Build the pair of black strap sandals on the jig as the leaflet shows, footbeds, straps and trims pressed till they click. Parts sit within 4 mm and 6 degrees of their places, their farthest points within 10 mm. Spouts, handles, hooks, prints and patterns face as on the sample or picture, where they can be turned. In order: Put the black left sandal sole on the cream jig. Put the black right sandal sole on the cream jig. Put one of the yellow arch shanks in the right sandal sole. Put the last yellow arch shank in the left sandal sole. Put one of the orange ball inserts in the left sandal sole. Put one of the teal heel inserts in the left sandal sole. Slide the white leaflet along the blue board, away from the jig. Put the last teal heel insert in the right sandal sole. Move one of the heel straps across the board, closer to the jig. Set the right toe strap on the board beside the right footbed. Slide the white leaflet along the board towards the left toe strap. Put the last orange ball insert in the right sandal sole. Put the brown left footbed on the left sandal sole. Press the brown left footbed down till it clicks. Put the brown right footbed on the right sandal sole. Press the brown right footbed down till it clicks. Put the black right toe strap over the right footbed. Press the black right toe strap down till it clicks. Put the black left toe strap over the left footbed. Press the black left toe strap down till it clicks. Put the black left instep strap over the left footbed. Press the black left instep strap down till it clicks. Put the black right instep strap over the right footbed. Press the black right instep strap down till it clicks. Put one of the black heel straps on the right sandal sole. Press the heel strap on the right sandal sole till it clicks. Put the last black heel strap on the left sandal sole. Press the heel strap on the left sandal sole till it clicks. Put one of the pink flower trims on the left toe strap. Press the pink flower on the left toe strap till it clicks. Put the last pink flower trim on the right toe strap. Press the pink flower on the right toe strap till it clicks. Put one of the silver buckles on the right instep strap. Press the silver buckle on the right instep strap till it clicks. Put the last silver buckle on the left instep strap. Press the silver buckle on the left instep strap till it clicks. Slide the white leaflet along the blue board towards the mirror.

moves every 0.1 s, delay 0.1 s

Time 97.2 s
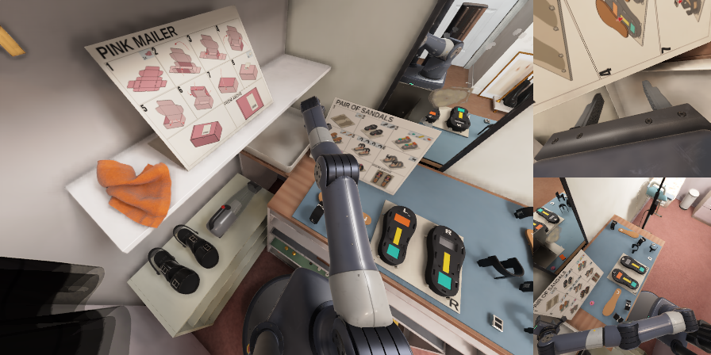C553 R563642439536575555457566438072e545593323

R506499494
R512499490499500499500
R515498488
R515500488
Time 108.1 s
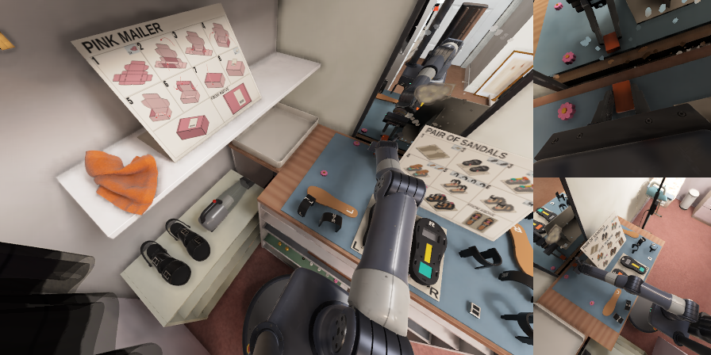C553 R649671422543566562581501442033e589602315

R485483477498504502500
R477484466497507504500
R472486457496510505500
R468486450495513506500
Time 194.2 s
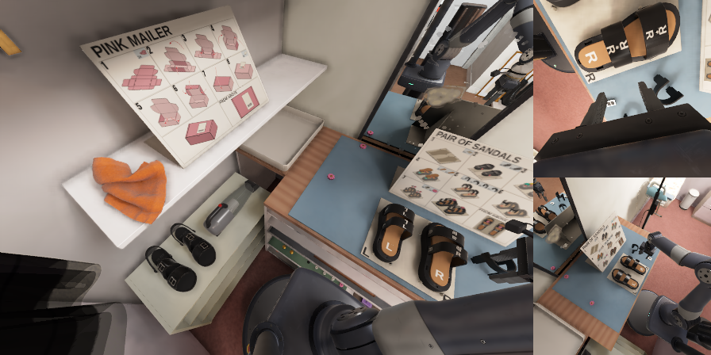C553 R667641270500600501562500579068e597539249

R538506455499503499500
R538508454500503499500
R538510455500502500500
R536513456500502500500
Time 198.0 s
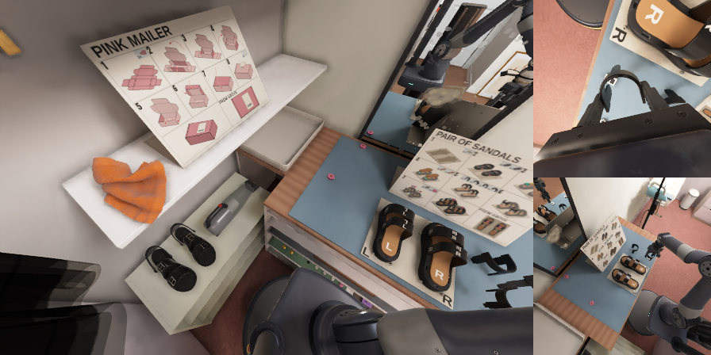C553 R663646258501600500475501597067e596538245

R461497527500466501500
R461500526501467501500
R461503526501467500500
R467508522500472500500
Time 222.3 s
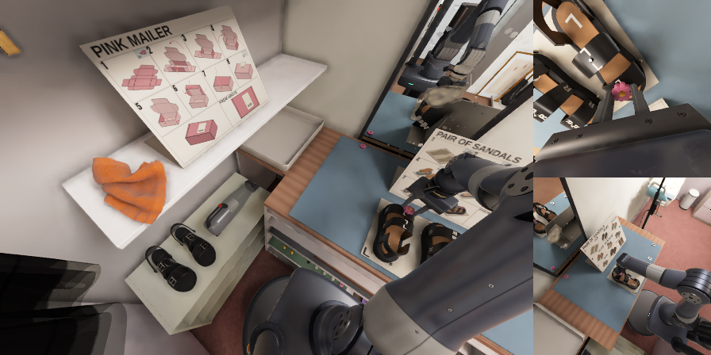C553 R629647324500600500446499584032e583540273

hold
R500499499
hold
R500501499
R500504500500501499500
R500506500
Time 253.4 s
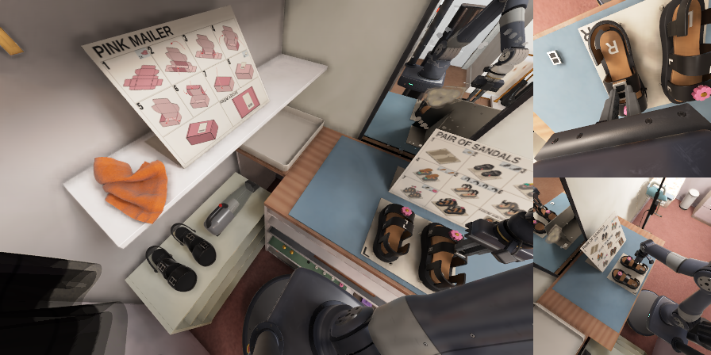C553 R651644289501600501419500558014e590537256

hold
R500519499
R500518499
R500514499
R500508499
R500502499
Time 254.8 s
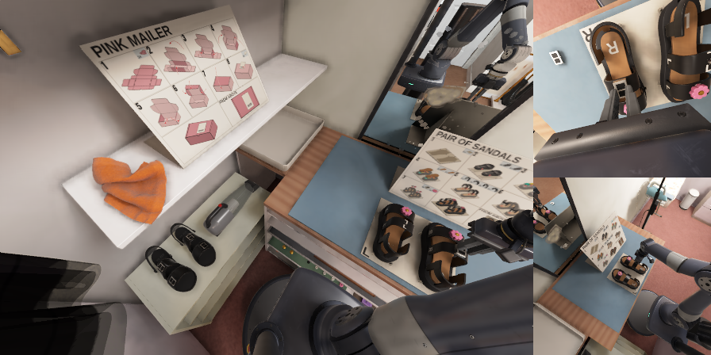C553 R650642288500600500419500558014e588536256

R506485486500501500500
R514492470
R520505456500502500500
R522517450500503500500
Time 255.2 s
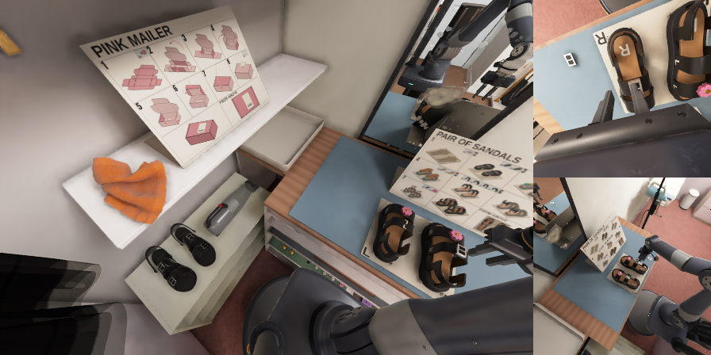C553 R656639276500600501420500560035e590535250

R522525450
R521531452500502499500
R520535454500502499500
R518539460500502500500
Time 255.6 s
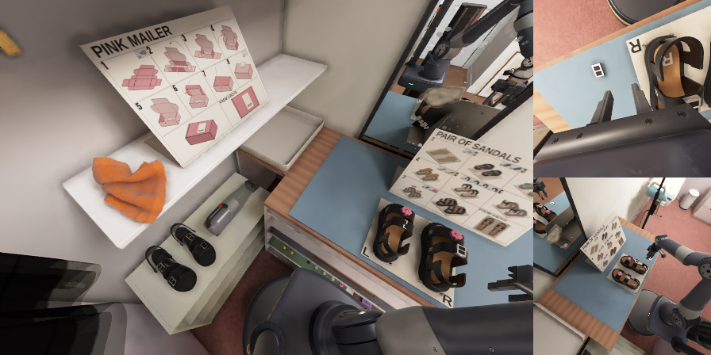C553 R666652256500600501422500563035e600541244

R515540467499502500500
R509534479
R504523490
R501511497
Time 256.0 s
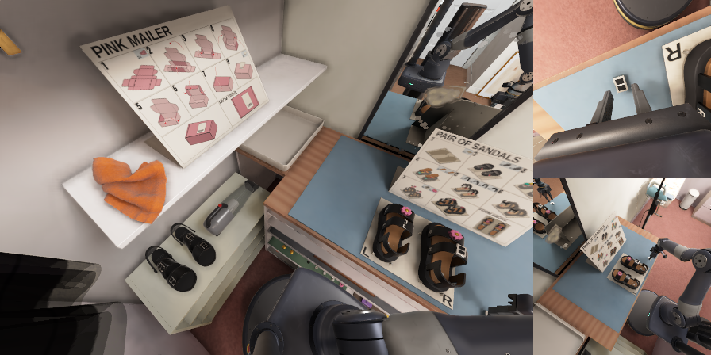C553 R670666246500600500423500564035e610549240

hold
R499500500
hold
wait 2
R499507501
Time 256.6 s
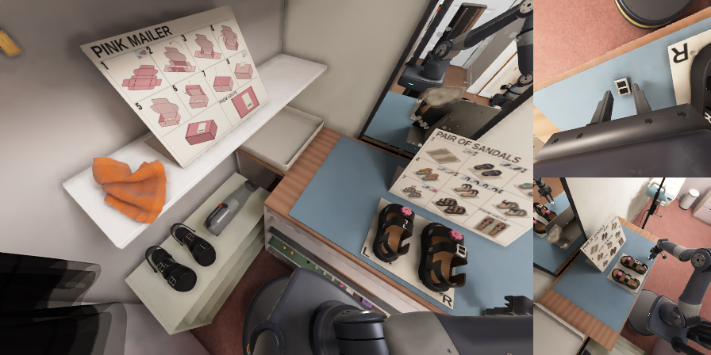C553 R670667246500600500423500564035e611549240

R499515501
R500515501
R500510500
R499505500
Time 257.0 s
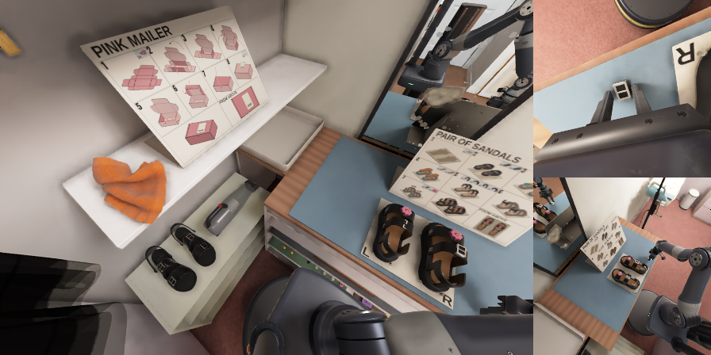C553 R670673246500600500423500564035e614552241

hold
hold
hold
R500499500501500500465
hold
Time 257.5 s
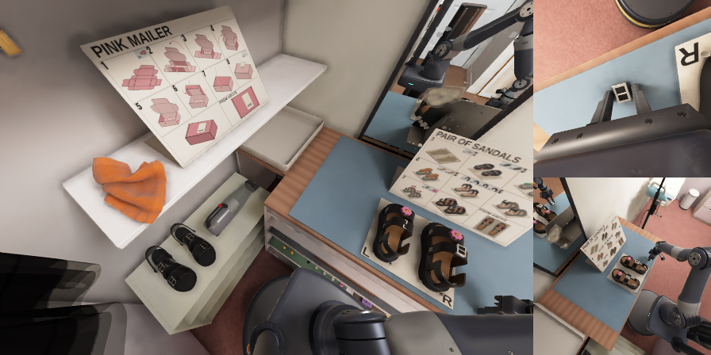C553 R670674246500600500423500564035e614552241

hold
hold
hold
hold
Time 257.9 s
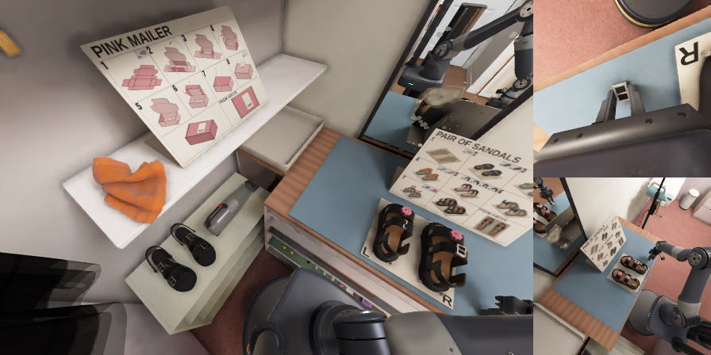C553 R670673246500600501423500564023e614552241

R499494500
R499483500
R496469504
R490457511
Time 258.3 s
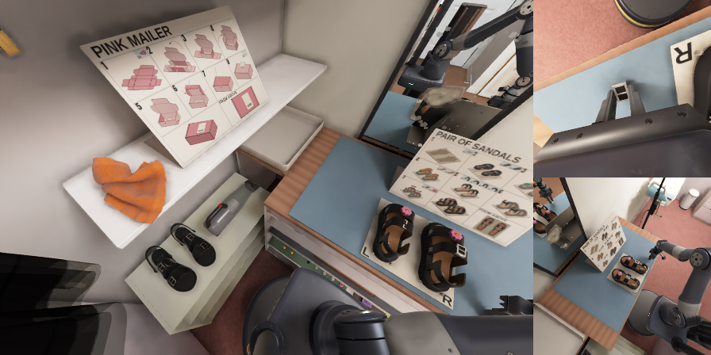C553 R670667247500600501423500564023e610548241

R482453521
R475456531500499500500
R470464538500498500500
R467471541500498501500
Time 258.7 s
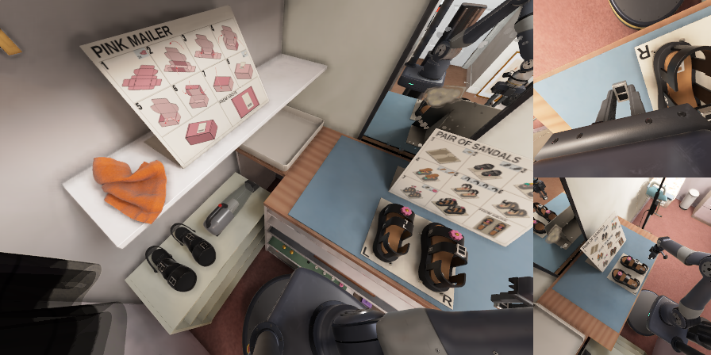C553 R660648259501600501422500563023e595537245

R465476544500498501500
R464481545
R463485546501499500500
R463488547501498500500
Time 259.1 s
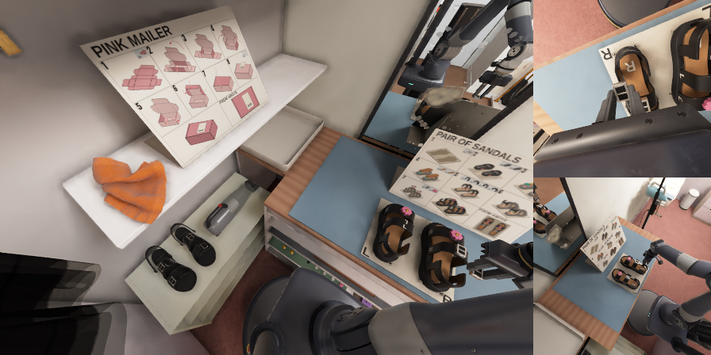C553 R644640278501600500421500561023e582532250

R462491548
R462495548500498501500
R462499547
R465504544501498501500
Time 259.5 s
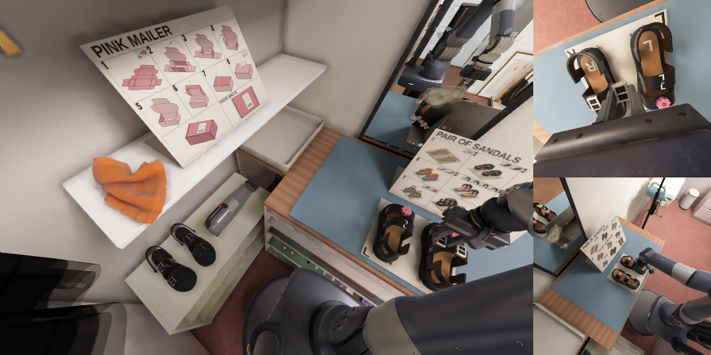C553 R628637299500600500419500559023e574530255

R472509536
R481513524
R490511513
R497505504
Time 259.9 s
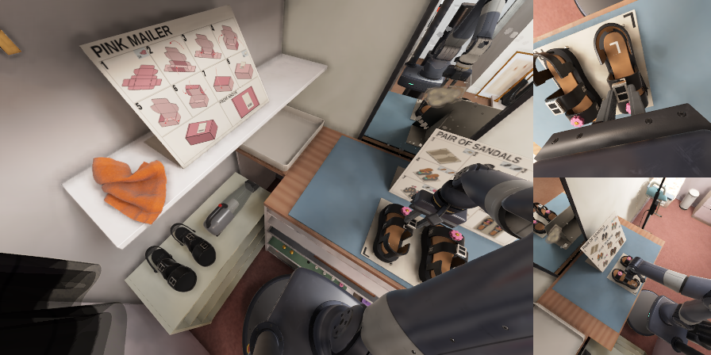C553 R619641310500600501418500558023e573531261

hold
hold
hold
R501502500500499500500
R501505500
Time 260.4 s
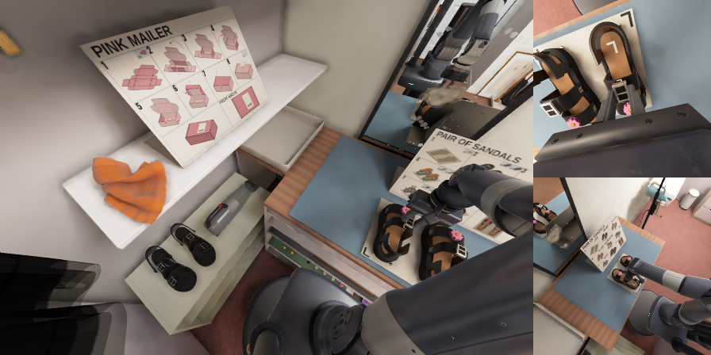C553 R619642310500600501418499558023e574532261

R501506500
R500505499
R500505499
R500504499
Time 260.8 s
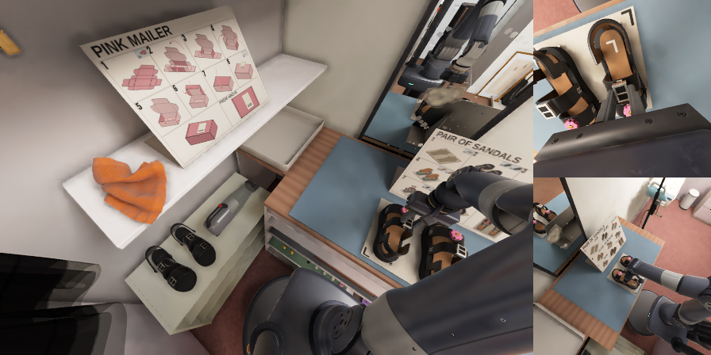C553 R619644310500600501418499557023e575532262

R500502499500500499500
hold
hold
R500501499499500500510
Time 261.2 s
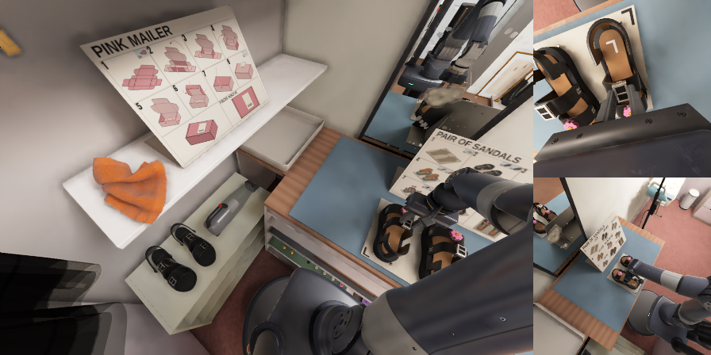C553 R619645310500600501418500557023e575532262

R500501499499500500509
R500501499500500500500
hold
hold
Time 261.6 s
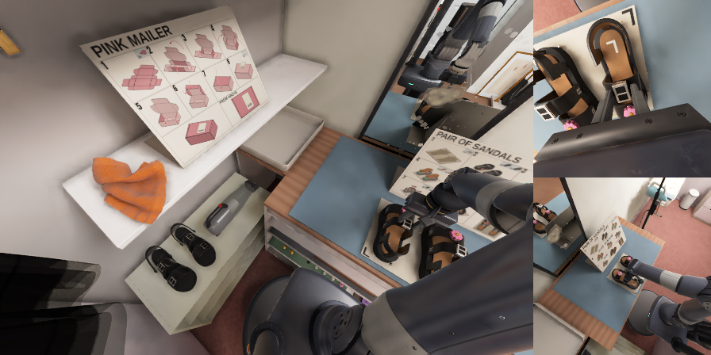C553 R619645310500600500418500557032e575532263

R500496500
R500492500
R500491499
R499492499
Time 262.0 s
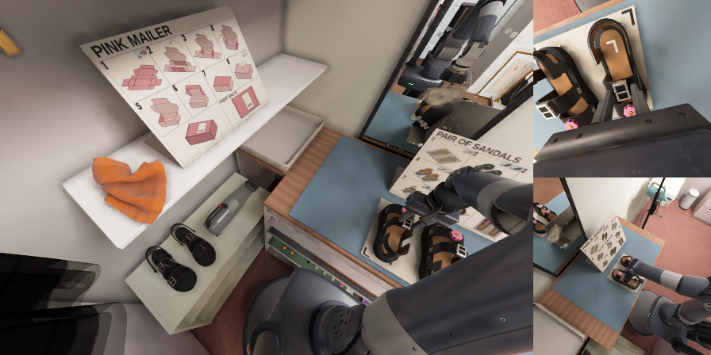C553 R619643310500600500418500557032e574532262

R500495499
hold
hold
hold
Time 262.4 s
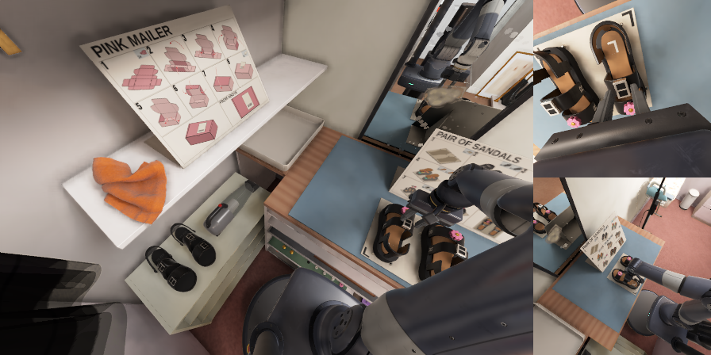C553 R619642310500600500418500557032e573531261

R500500499500499500482
hold
hold
R499499500
R499502500
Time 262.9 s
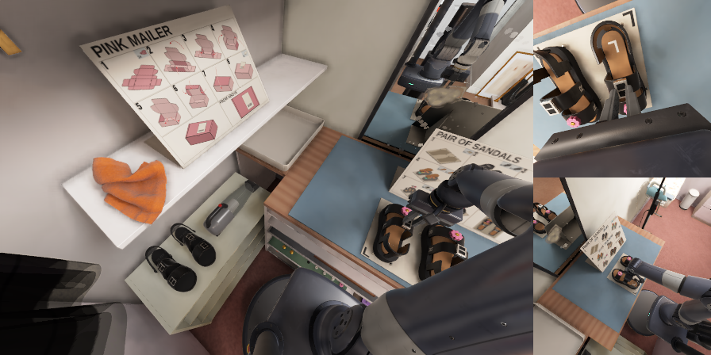C553 R619642310500600500417500556014e573531261

R499507499
R500512499500500501500
R500513499
R500517499
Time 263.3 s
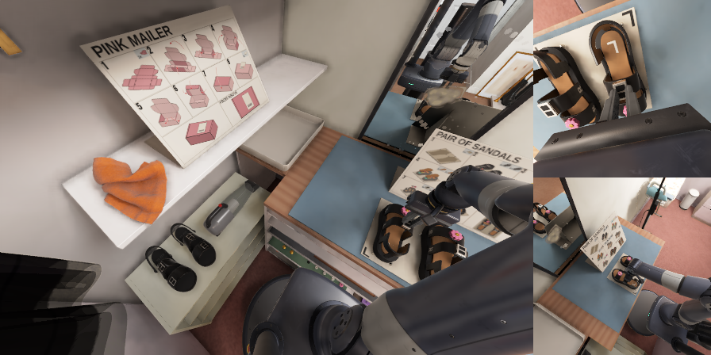C553 R619644310500600501417500556014e575532262

R500519499
R500520499
hold
R500519499
R500518499
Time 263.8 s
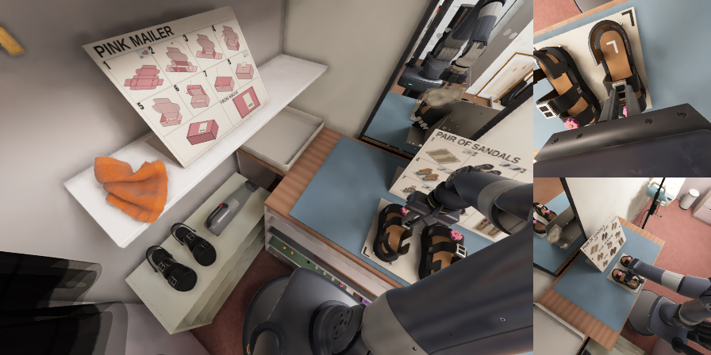C553 R619644311500600501417500556014e575532263

R500514499
R500508499
R500502499
R500496499
R500493499
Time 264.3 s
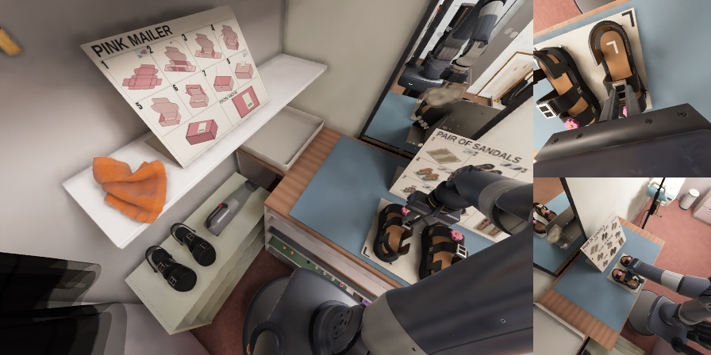C553 R619643310499600500417499556014e574532262

hold
hold
hold
R500494500
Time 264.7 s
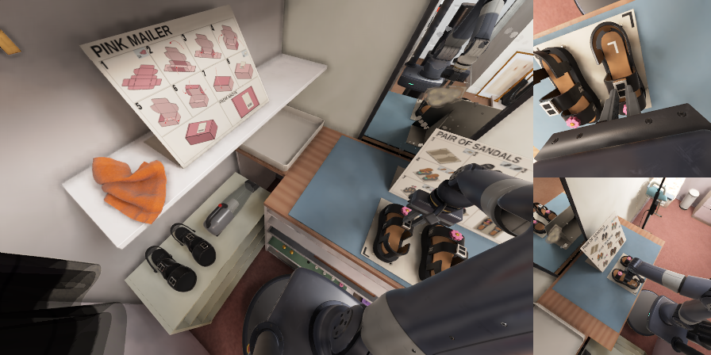C553 R619642310500600500417499556014e573531261

R500488500
R500485499
R500486499
R500491499
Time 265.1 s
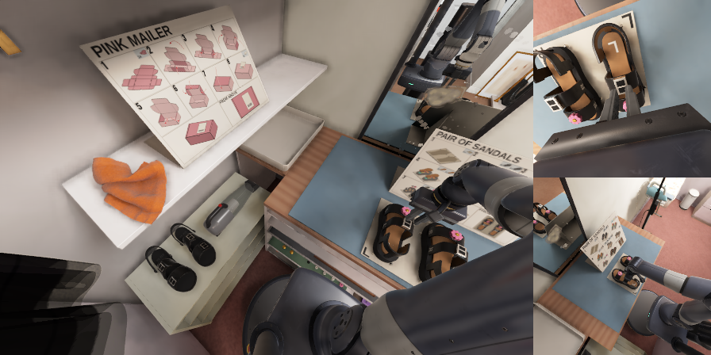C553 R619637310500600500417499556014e571530259

hold
hold
B500499500
B500490500
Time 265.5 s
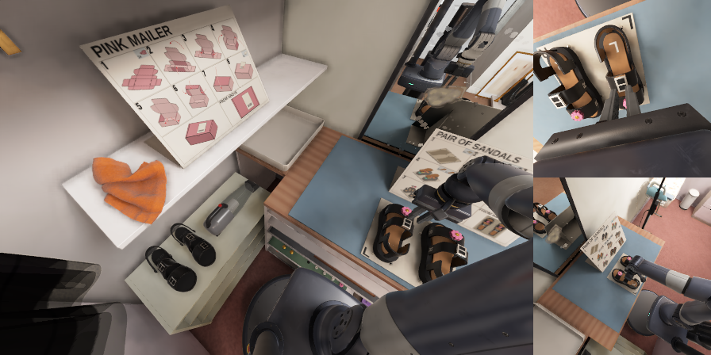C553 R619636310500600500417499556014e571530258

B500475500
B500461500
B500453500
B500454500
